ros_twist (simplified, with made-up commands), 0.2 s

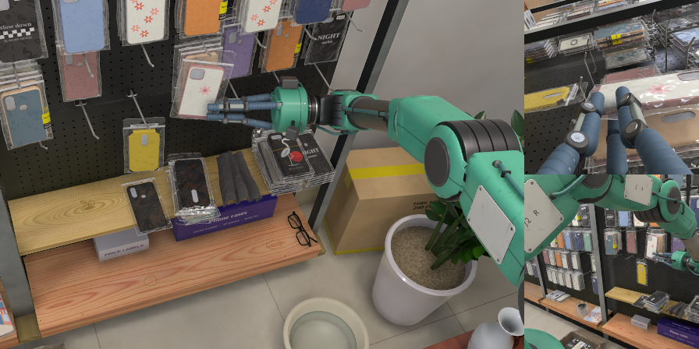R 986 143 382, 23 97 -1, -48 12 87, 17. Camera 101 517 1383, 54 -32 -78, -35 -93 15

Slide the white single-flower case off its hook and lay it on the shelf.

twist: {linear: {x: -0.101, y: -0.002, z: 0.023}, angular: {x: 0.00, y: 0.00, z: 0.00}}
gripper: {position: 0.013}
